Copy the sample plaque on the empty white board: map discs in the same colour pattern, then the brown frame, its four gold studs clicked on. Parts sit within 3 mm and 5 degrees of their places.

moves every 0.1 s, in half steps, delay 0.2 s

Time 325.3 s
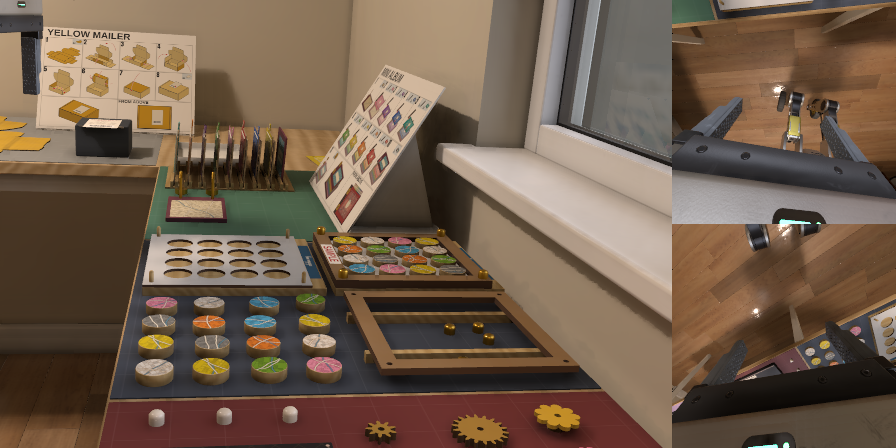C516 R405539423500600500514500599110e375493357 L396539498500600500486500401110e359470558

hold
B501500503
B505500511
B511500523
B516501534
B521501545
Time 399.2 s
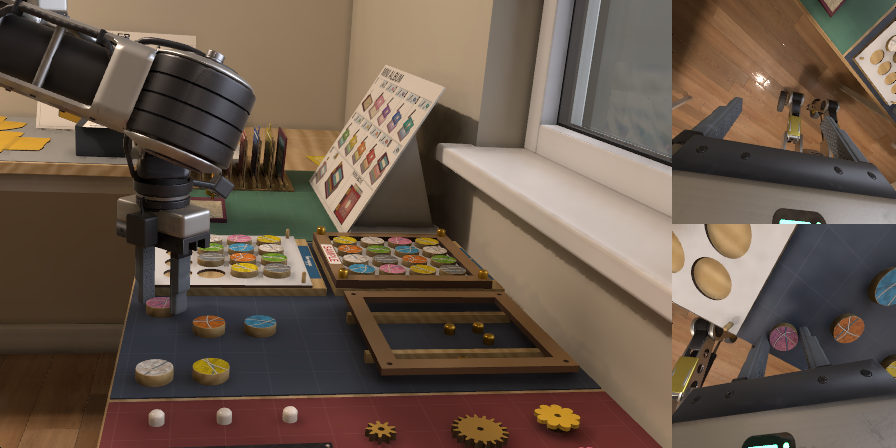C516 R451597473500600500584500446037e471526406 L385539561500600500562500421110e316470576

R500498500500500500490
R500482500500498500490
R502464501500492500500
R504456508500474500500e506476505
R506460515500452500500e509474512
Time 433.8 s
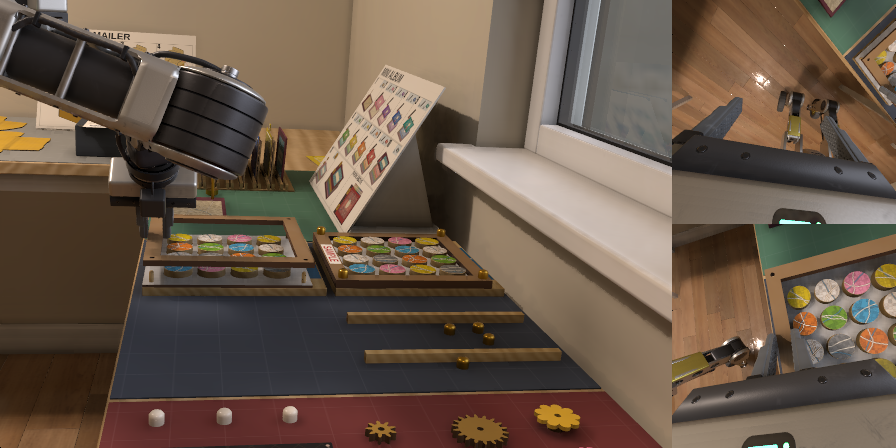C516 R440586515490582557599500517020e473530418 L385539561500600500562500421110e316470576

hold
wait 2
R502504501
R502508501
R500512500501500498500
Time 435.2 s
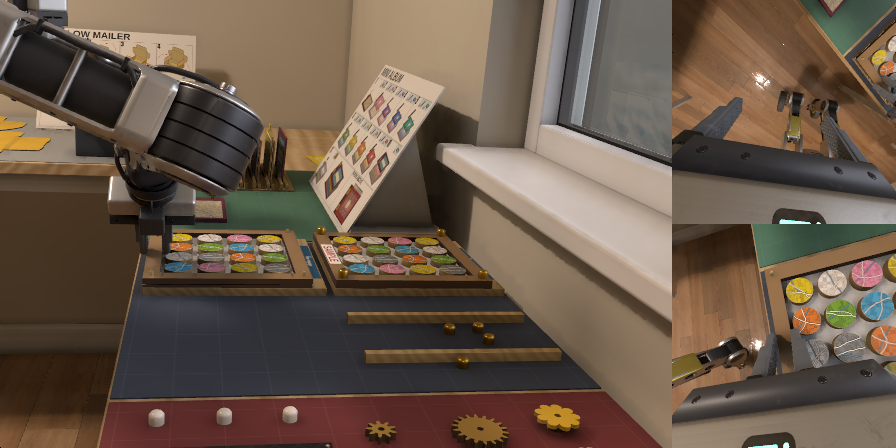C516 R440592515490582557598500517020e472533418 L385539561500600500562500421110e316470576

R500500500
R500488500
R501474498496500499500e507478508
R502466497482500497500
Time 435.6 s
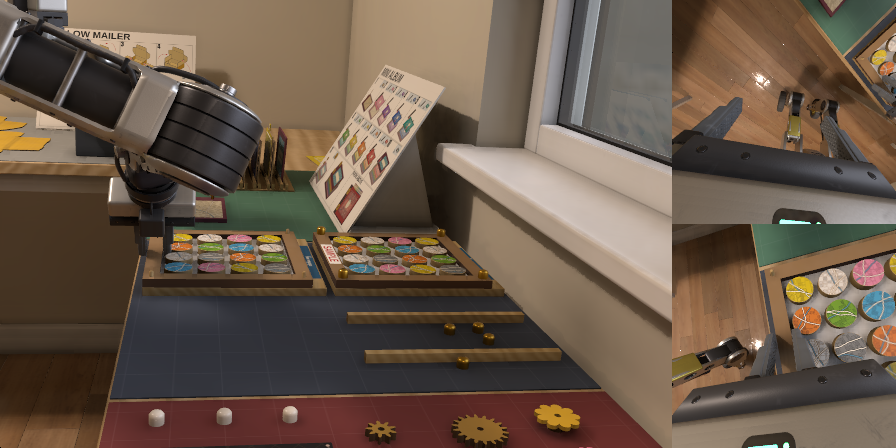C516 R440593515490582557598500517023e472534418 L385539561500600500562500421110e316470576

R500464493465500493500
R501470488447500490500
R502478484434500488500
R504484485437500487500
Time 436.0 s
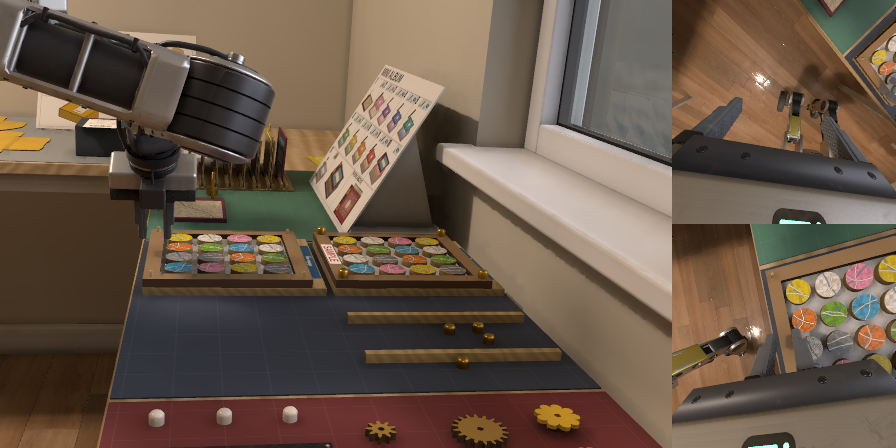C516 R440586514492588546599500517023e474528424 L385539561500600500562500421110e316469576

R502490487447500490500
R502496491469500494500
hold
hold
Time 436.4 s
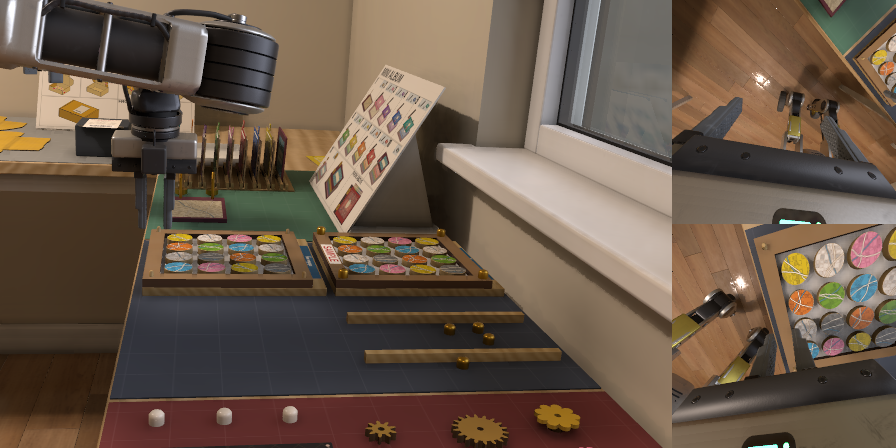C516 R441583511499600502599500517023e474520445 L385539561500600500562500421110e316469576

R500500500 B501500501
B509500509
B523500521
B533501531
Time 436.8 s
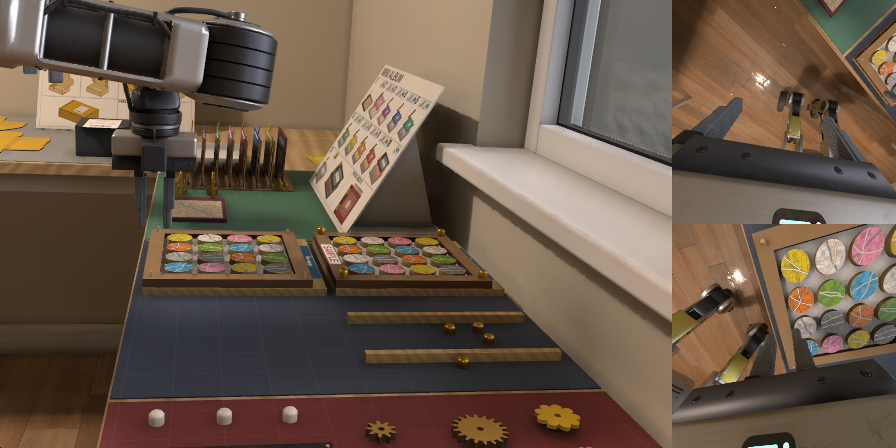C516 R441582511500600500598500517023e474520447 L385539561500600500562500422110e316469576

R502502504 B532501530
B519501518
hold
hold
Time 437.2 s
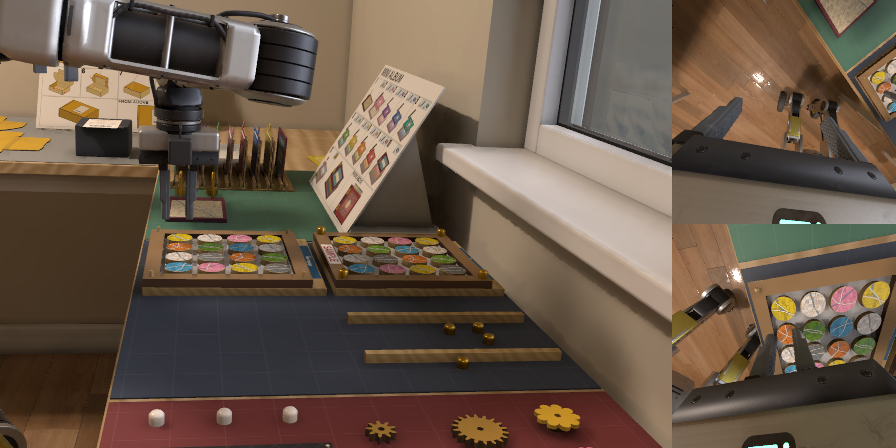C516 R446583526500600500597500525023e483520463 L386540572500600500568500427110e316469580

hold
hold
hold
R501500498
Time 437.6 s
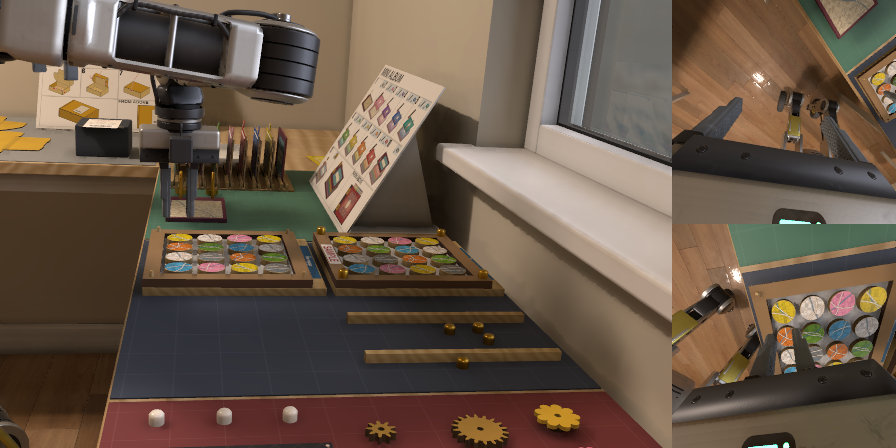C516 R446582526500600500597500525023e484520465 L386539571500600500568500427110e316469580

hold
R500500500
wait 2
R520502490
R542502477
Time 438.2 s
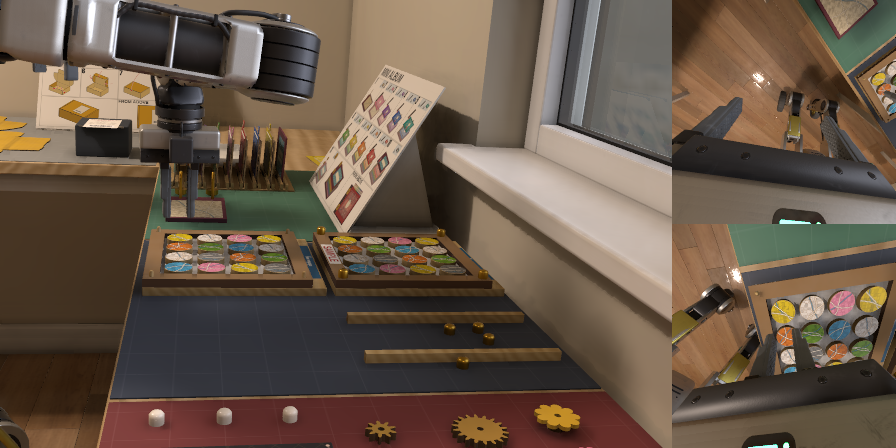C516 R446582526500600500597500525023e484520465 L386539571500600500568500427110e316469580

R569504462500502500500
R586504452
R599504445500504500500
R603506443
